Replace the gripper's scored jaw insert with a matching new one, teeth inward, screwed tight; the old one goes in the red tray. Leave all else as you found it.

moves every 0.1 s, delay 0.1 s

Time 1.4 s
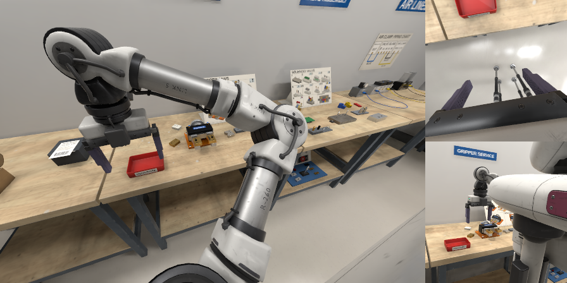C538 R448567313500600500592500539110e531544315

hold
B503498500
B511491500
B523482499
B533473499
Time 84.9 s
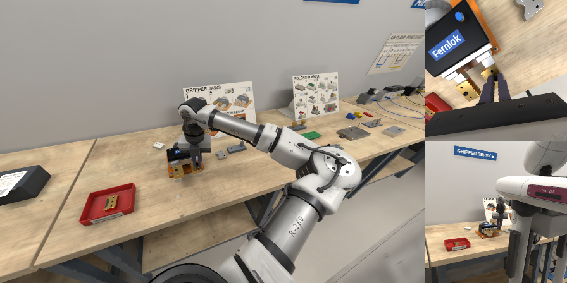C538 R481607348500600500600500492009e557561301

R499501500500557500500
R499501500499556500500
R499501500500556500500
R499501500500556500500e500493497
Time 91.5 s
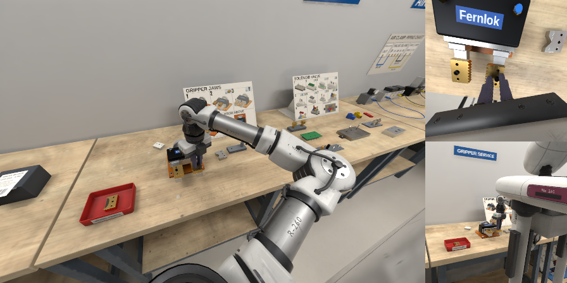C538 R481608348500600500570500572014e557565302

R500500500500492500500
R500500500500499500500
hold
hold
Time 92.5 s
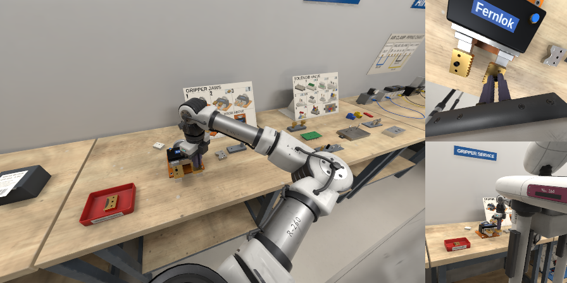C538 R481608348500600500559500581009e557566302

R499500499500508500500
R499500499500529500497
R499500499500546500500
R499501499499554500500
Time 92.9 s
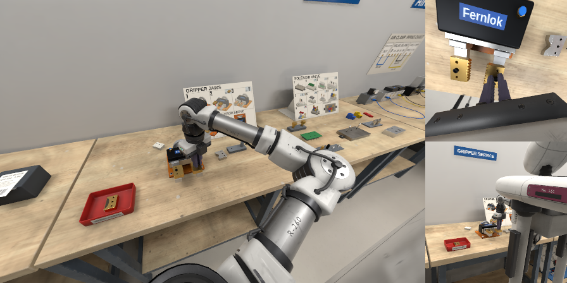C538 R481608348500600500578499563009e557565302

R499501499499555500500
R499501499500555500500
R499501499500555500500
R499501499500555501500
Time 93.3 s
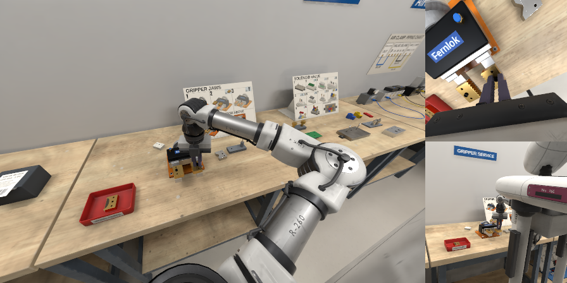C538 R482608348501600500599499490009e557558300

R499501499500555501500e497479492
R499501499500555500500e498488496
R499501499499555500500e499497500
R499501499499555501500e500500500
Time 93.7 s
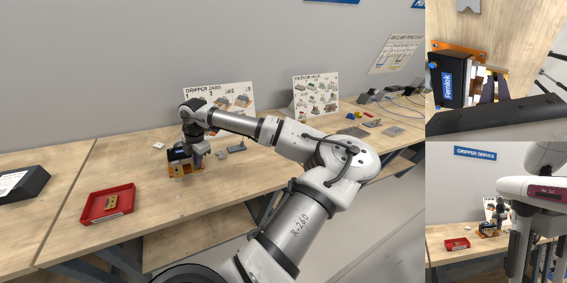C538 R482608348501600500562500422009e556551298

R499501499500555500500e501502500
R499501499500555500500
R499501499500555500500e501503501
R499501499500555500500e501503501
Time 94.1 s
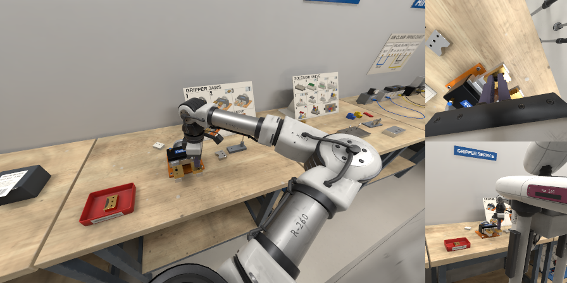C538 R482608348501600500488500401009e556551297

R499501499500555500500e501504501
R499501499500555500500e500501500
R499501499500555501500e500499499
R499501499500555501500e501504501
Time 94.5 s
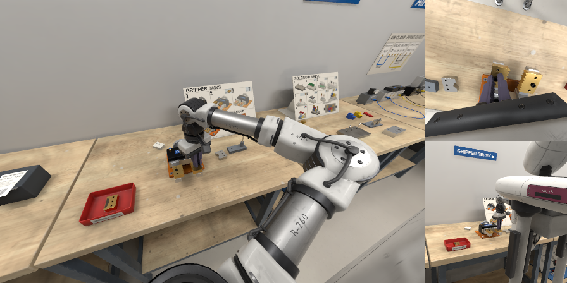C538 R482607348501600500421501439009e556552298

R499501499500555500500
R499501499499555500500e499498500
R499501499500555500500e500500500
R499501499500554501500e500500500
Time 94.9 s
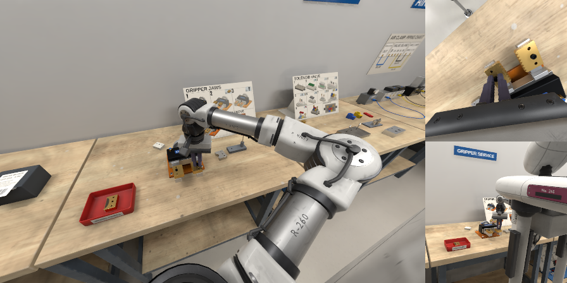C538 R482608348501600500401501514009e556551297

R499501499500554500500e501503501
R499501499499555500500
R499500499499555501500e500503501
R499500499500555500500e501502500
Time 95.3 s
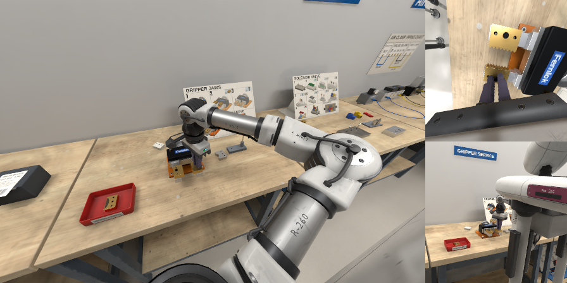C538 R482608348501600500440501580009e556551297

R499501499500555500500
R499501499500555500500
R499501499500546501500
R499501499499526500500
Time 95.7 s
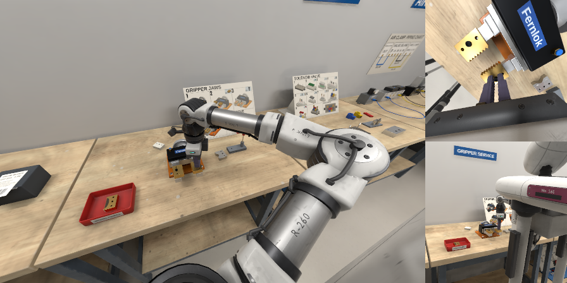C538 R482608348501600500514499599009e555547296

R499501499499508500500
hold
hold
R500500500500500500500
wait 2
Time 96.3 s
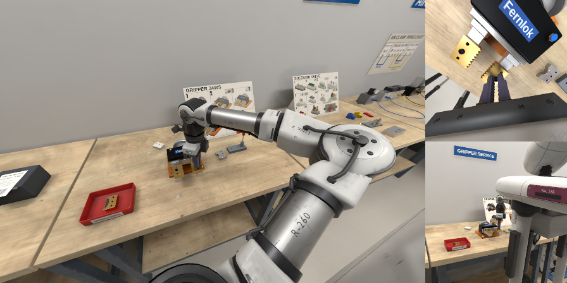C538 R482608348501600500528500596009e554544295

hold
R500500500500500500504
R499500500
R499501500500499501500
hold
R500500500500495500500
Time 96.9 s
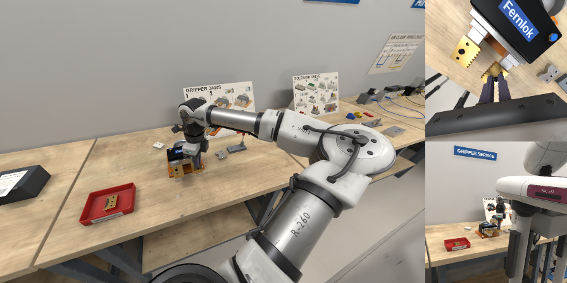C538 R481608348500600500528500596013e554544295

R500499500500476500500
R500500500500457500500
R500500500500447500500
R500500500500446500500
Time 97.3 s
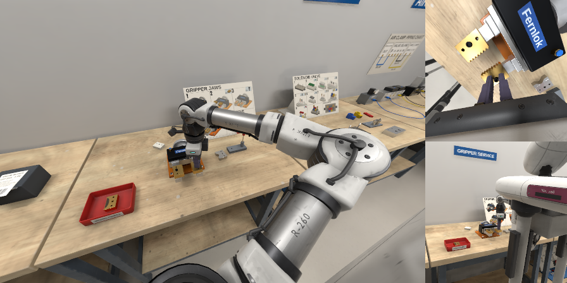C538 R482608348500600500496500600013e555548296

R500500500500446500500
R500500500500445500500
R500500500500445500500e502520507
R500500500500446500500
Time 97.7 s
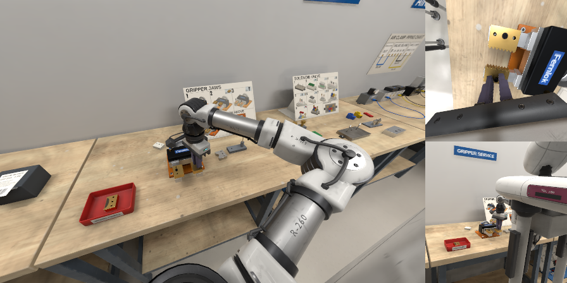C538 R481608348500600500426500567013e557556299

R501500500500446500500
R500500500500445500500
R500500500500445500500e501502500
R500501500500446500500
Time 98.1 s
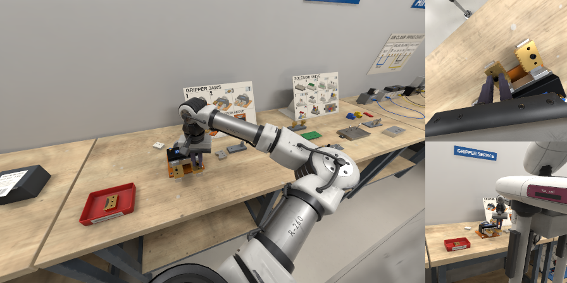C538 R481608348500600499400500494013e557563301

R500500500500446500500e501505501
R500500500500446500500e500497499
R500500500500446500500e501496498
R500500500500445500500
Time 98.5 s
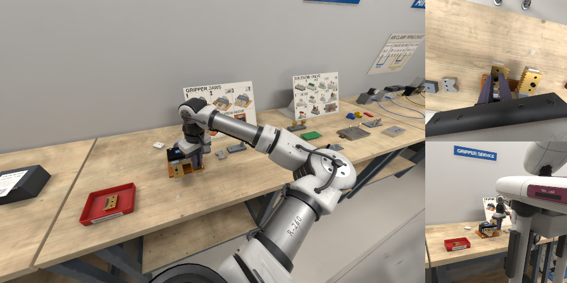C538 R481608348501600500434500425013e557563301

R500500500500445501500e500499499
R500500500500446501500
R500499500500446500500e500503501
R500500500500445500500e499497500
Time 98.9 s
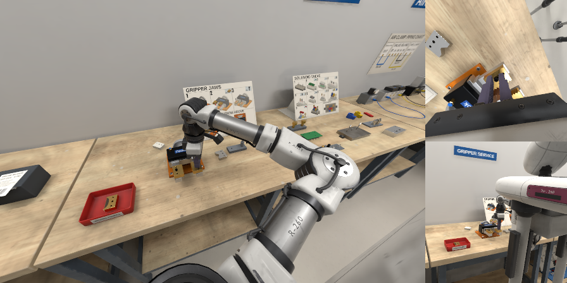C538 R482607348500600500507500400013e557563301

R500500500500445500500e500496499
R500500500500446500500
R500501500500446500500e499498500
R500501500500446500500
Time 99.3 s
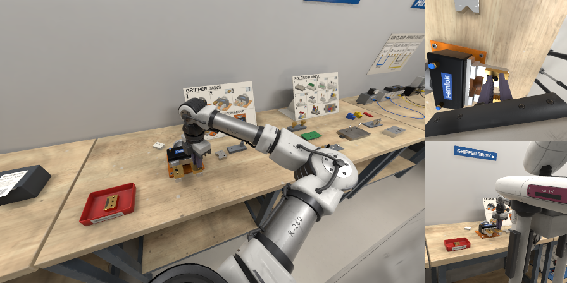C538 R481608348500600500576500435013e557564302

R500499500500445500500e500503501
R500500500500445500500e500497499
R500500500500446500500e500496499
R500500500500446500500
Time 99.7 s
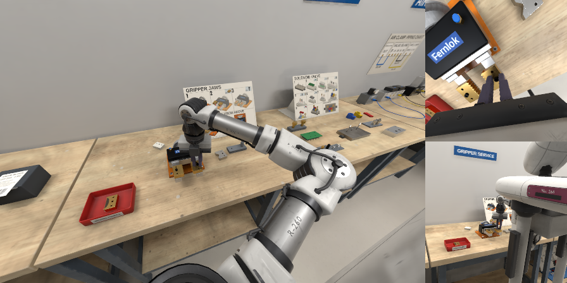C538 R481608348500600500600500508013e557563301

R500500500500445500500
R500500500500450500500
R500500500500470500500
R500500500500489500500
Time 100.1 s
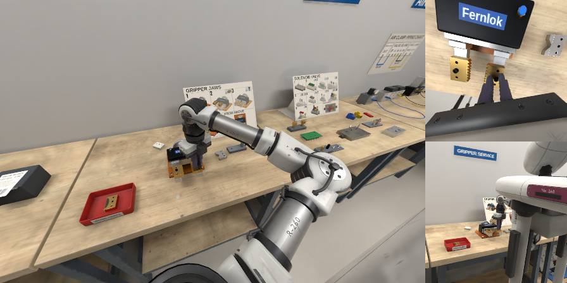C538 R481608348500600500566500575013e557568303

hold
hold
R500500500500501500495
hold
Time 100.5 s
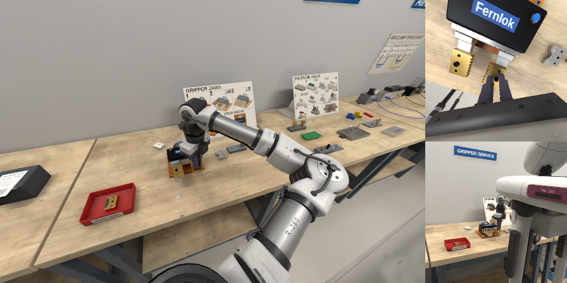C538 R481608348500600500559500581013e557569303

hold
hold
hold
hold
R500500500500505500497
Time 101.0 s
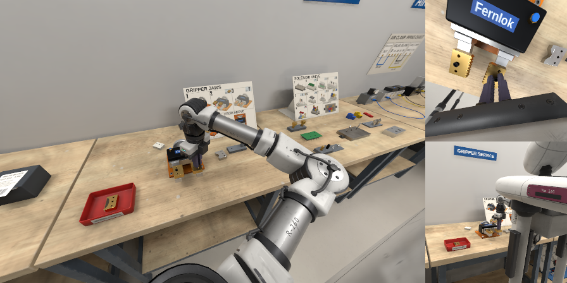C538 R482608348500600500559500581009e557569303

R500500500500524500500
R500500500500543500500
R500500500500552500500
R500500500500554500500e500482494
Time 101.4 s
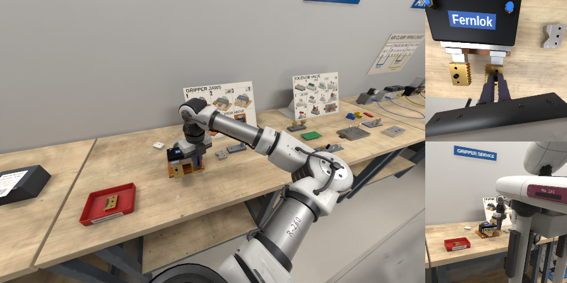C538 R481608348500600500582500558009e557566302

R500500500500555500500
R500500500500555500500
R500500500500554500500
R499500500500554500500
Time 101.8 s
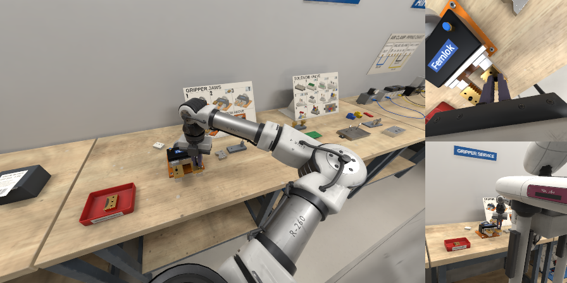C538 R482608348500600500599500483009e557559300

R499500500499555500500
R499500500500555500500
R500500500500554500500e500496498
R500501500500554500500
